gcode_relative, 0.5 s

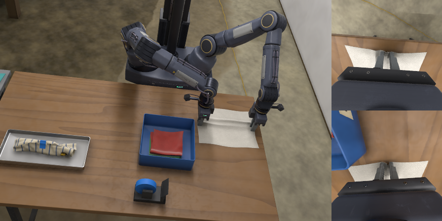R 419 158 14, 0 0 -100, -100 0 0, 14. L 417 417 14, 0 -1 -100, 100 0 0, 16. Base. Camera 1533 -121 1248, -68 7 -73, -3 99 12

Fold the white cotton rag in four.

T1 G91 G1 X0.1 Y-0.2 Z0.1 A0.0 B-0.3 C-0.1 S8.4
T2 G91 G1 X0.3 Y-0.9 Z0.0 A-0.2 B0.0 C0.0 S8.6
